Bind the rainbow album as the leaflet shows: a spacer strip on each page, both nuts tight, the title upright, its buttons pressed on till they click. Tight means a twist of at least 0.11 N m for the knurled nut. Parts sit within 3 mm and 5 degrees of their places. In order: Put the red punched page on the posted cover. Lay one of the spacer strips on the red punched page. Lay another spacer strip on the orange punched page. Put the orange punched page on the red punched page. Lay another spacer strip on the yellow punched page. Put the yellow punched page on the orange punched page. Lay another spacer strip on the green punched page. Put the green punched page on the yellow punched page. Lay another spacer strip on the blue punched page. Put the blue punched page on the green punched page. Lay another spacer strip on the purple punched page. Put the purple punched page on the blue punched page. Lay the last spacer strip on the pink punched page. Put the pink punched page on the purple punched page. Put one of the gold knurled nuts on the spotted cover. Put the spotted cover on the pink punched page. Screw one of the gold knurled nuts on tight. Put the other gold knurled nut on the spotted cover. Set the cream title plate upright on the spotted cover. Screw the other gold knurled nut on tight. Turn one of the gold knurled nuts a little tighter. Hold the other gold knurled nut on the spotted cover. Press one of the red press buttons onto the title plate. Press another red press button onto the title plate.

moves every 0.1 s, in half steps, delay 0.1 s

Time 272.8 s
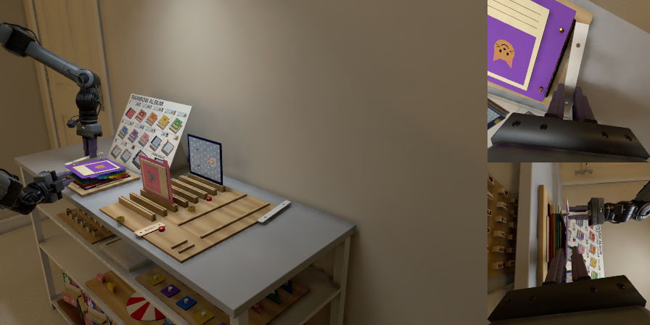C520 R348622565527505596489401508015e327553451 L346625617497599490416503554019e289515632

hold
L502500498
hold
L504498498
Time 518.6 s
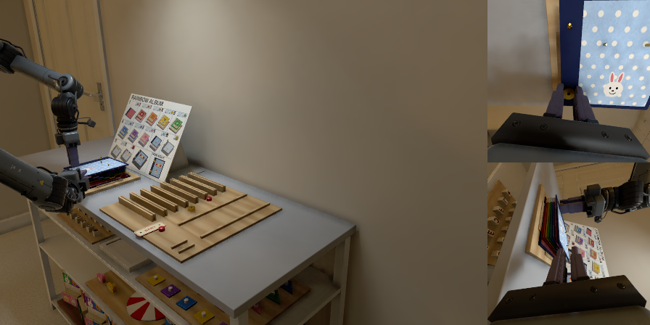C520 R365616552493507599495400507013e351551438 L341625593499600501555501416022e279529626

L500500498500510500500
L500500498500510500500
hold
hold
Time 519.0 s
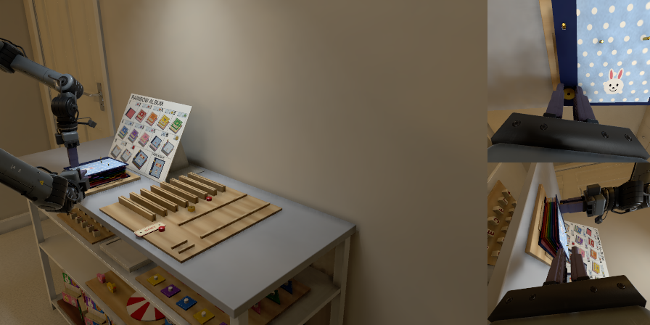C520 R365616552493507599495400507013e351551438 L341625593499600501549501413022e279529626

hold
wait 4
L500500500500506500500
L500500500500512500500
L500500500500514500500
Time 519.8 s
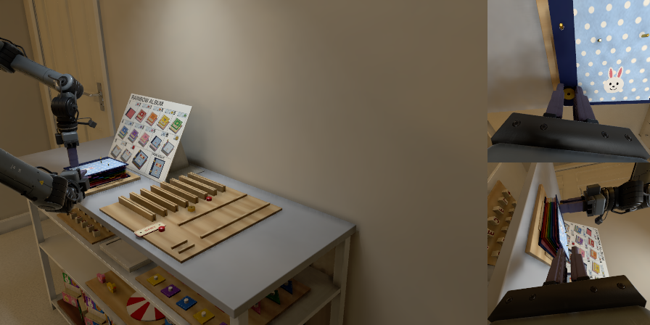C520 R365616552493507599495400507013e351551438 L341625593499600501545501411022e279528627

L500500500500514500500
L500500500500510500500
L500500500500506500500
L500500500500504500500
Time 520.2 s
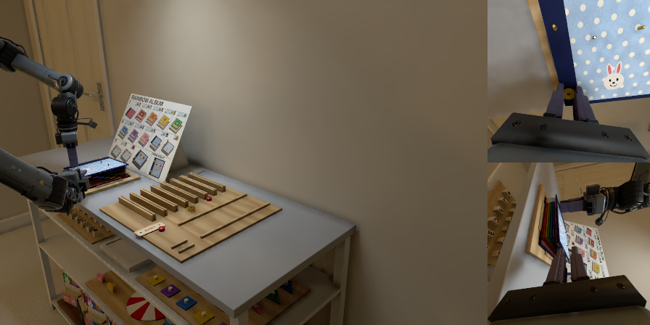C520 R365616552493507599495400507013e351551438 L341625593499600501538501408022e280528627

L500500500500504500500
L500500500500506500500
L500500500500506500500
L500500500500506500500
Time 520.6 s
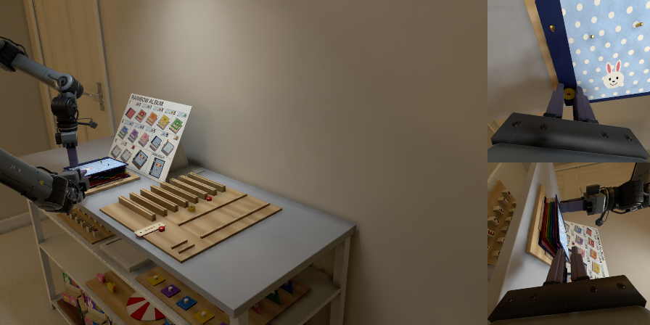C520 R365616552493507599495400507013e351551438 L341625593499600501535501406022e280527627

hold
L500500502500504500500
L500500502500506500500
L500500502500506500500
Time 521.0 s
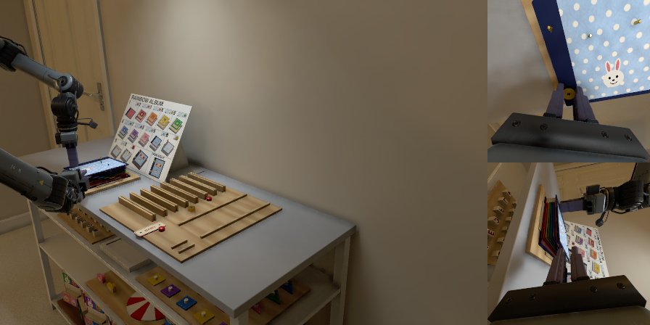C520 R365616552493507599495400507013e351551438 L341625593499600501532501405022e280527627

L500500500500504500500
hold
hold
hold
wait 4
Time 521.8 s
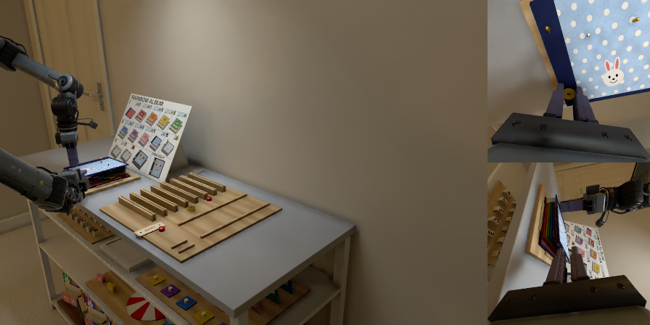C520 R365616552493507599495400507013e351551438 L341625593499600501530501405022e280527627

L500500500500508500500
L500500500500516500500
L500500500500518500500
L500500500500518500500
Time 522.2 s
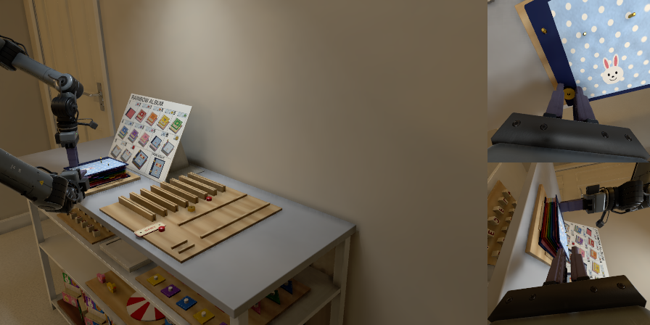C520 R365616552493507599495400507013e351551438 L341625593499600501521501402022e281526628

L500500500500518500500
L500500500500516500500
L500500500500512500500
L500500500500508500500
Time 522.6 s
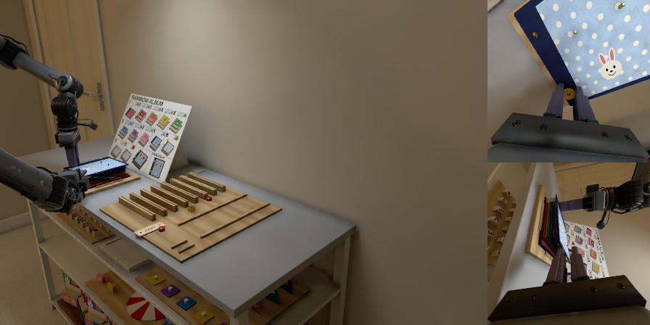C520 R365616552493507599494400507013e351551438 L341625593499600501510501401022e281526628

L500500500500506500500
L500500500500506500500
L500500498500506500500
L500500498500506500500
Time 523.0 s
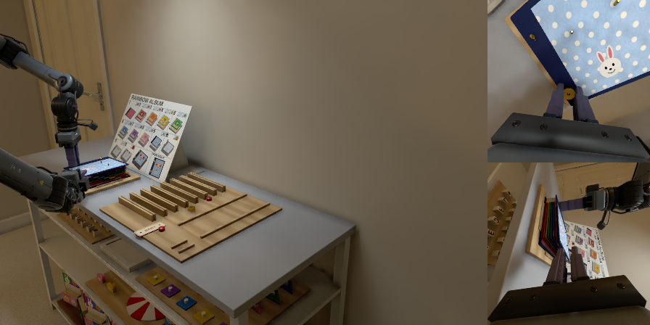C520 R365616552493507599495400507013e351551438 L341625593499600501506501400022e281525628

L500500500500512500500
L498500500500516500500
L500500500500516500500
L500500500500518500500
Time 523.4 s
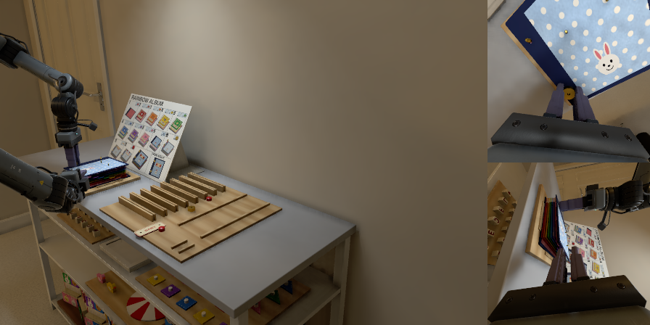C520 R365616552493507599494400507013e351551438 L341625593499600501496501400022e282525629

L500500500500518500500
L500500500500516500500
L500500500500512500500
L500500498500508500500
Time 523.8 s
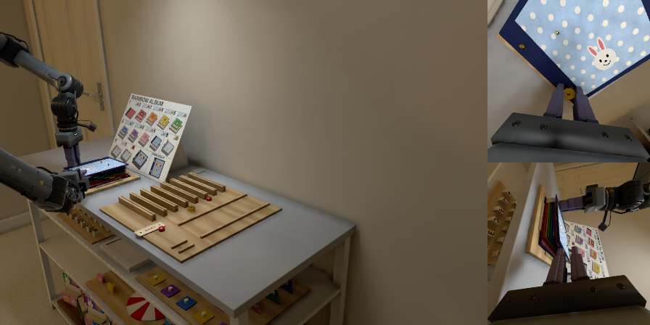C520 R365616552493507599495400507013e351551438 L341625593499600501484501401022e283524629

L500500498500506500500
L500500498500508500500
L500500498500508500500
L500500498500506500500
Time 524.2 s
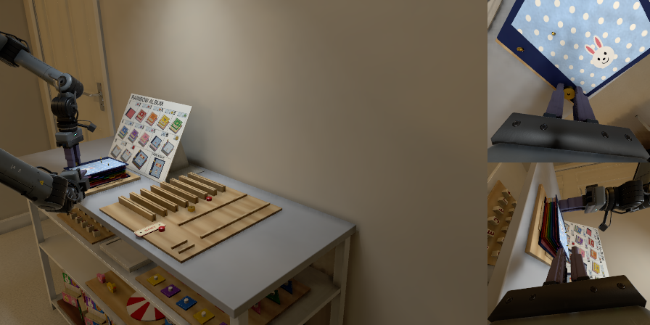C520 R365616552493507599495400507013e351551438 L341625593500600501479501402022e283523629

hold
hold
hold
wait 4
L500500500500510500500
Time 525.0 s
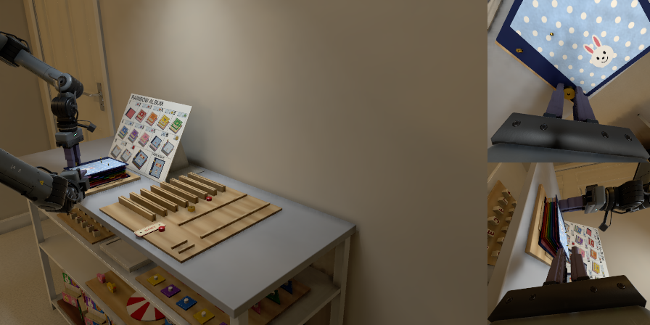C520 R365616552493507599495400507013e351551438 L341625593500600501478501402022e283523629

L500500500500520500500
L500500500500524500500
L500500500500522500500
L500500500500516500500
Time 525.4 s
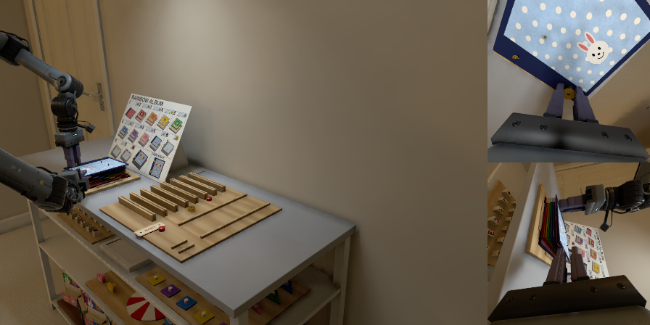C520 R365616552493507599495400507013e351551438 L341625592500600501465501406022e284523630

L500500500500512500500
L500500500500508500500
L500500500500508500500
L500500500500508500500
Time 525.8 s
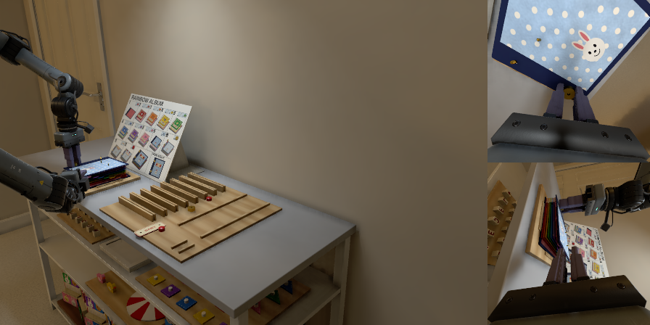C520 R365616552493507599495400507013e351551438 L341625592500600501457501410022e284522630

L500500500500508500500
L500500500500508500500
L500500500500508500500
L500500500500510500500
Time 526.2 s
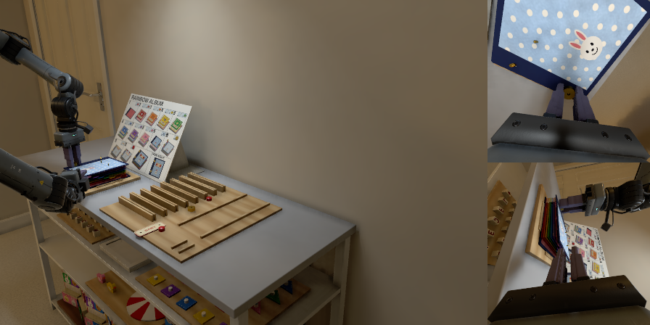C520 R365616552493507599495400507013e351551438 L341625592500600502452501412022e285521630

L500500500500510500500
L500500500500508500500
L500500500500508500500
L500500500500514500500
